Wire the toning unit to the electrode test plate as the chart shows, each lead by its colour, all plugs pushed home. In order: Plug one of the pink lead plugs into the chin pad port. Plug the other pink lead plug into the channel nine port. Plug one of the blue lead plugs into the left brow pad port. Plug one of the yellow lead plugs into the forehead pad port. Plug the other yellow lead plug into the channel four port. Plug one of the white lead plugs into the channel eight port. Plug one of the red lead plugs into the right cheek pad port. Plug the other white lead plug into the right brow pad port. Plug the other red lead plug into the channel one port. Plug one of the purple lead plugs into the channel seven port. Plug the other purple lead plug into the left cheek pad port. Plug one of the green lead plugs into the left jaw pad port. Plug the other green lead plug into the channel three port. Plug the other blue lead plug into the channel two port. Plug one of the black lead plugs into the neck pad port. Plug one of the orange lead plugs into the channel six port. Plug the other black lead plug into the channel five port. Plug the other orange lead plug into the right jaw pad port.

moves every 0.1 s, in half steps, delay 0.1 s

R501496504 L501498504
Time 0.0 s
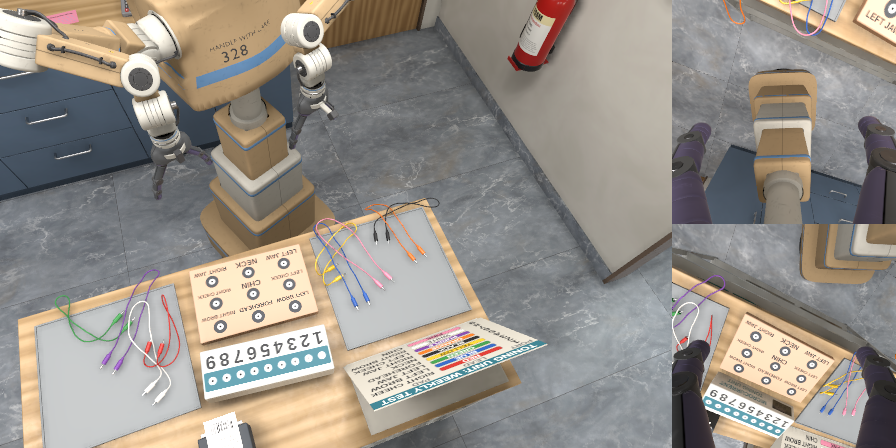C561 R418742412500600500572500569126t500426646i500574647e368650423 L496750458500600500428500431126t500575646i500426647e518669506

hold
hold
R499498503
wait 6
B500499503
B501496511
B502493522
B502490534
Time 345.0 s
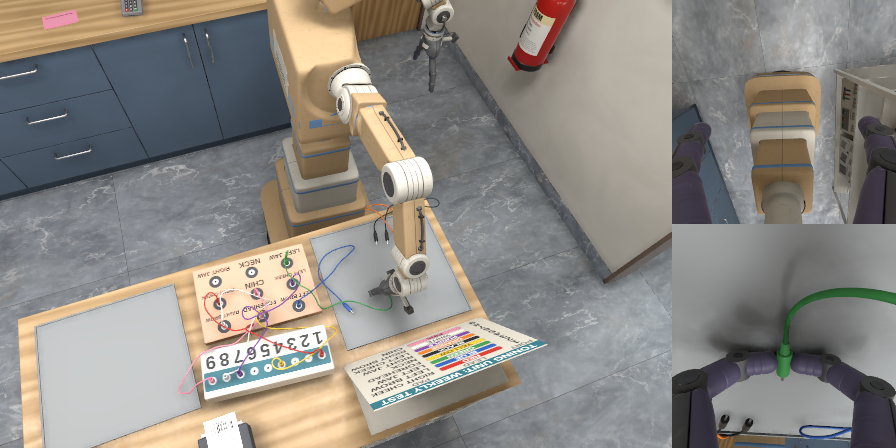C561 R549827376486595529409500459009t500487629i500512630e547714395 L584781547500600500526500404126t500575646i500426647e553699590

Rt500512493i500481488
Ri500483490
Rt500513493i500481489
hold
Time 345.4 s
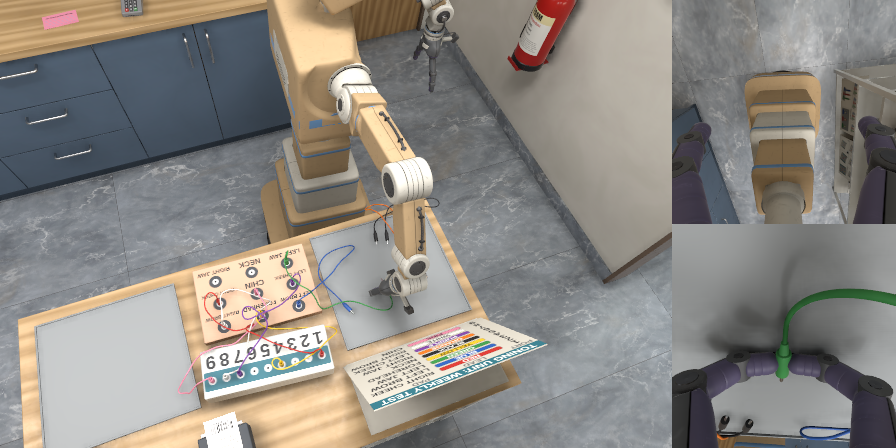C561 R549827376486595529409500459006t500488628i500510629e547714395 L585781547500600500526500403126t500575646i500426647e553699590

hold
R497470502498500501500
R498438501493500504500
R501408504481502511500t500509495i500485491
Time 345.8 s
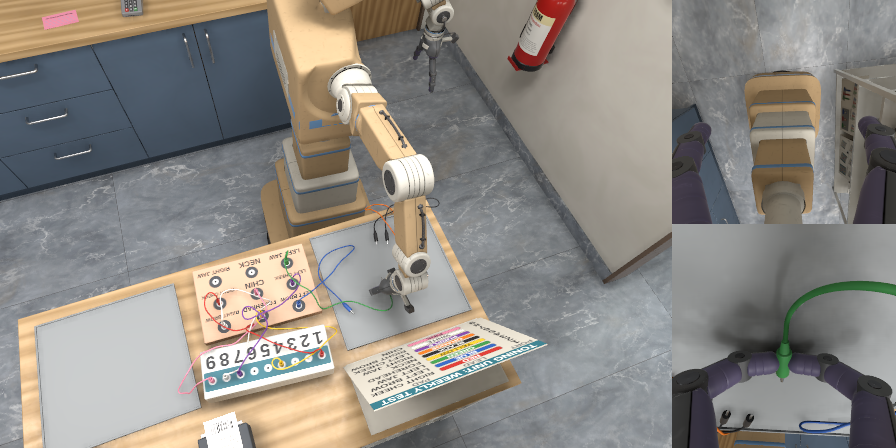C561 R549823375486595528409499459006t500488629i500511630e547712395 L585781546500600500526500404126t500575646i500426647e553699590

R499394506469502519500t500510494i500484490
R494384499460500522500t500511493i500482488
R487384485457500522500t500513492i500480487
R469406458457500519500
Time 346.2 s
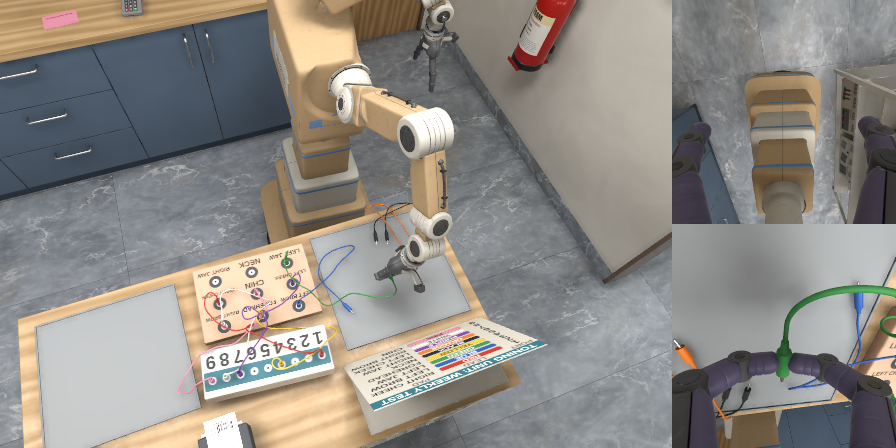C561 R548800374473596503410477462006t500488629i500511630e553690408 L585781547500600500526500403126t500575646i500426647e553699590

R450434430455500516500i500479486
R437462410453498513500
R433486405451498506500
R430496400448498501500
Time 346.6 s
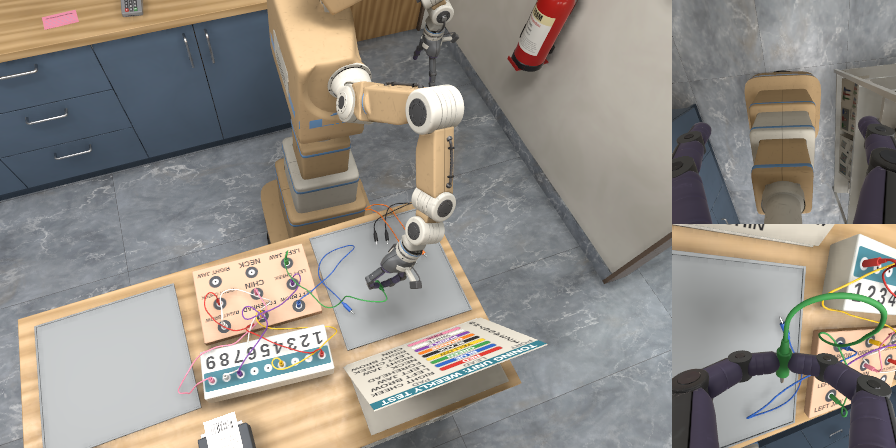C561 R537788357464589472414456474005t500489629i500510630e557682417 L584781546500600500526500403126t500575646i500426647e553699590

R429498406447498497500
R424500406444498489500
R419502410444496482500
R408502422444498478500
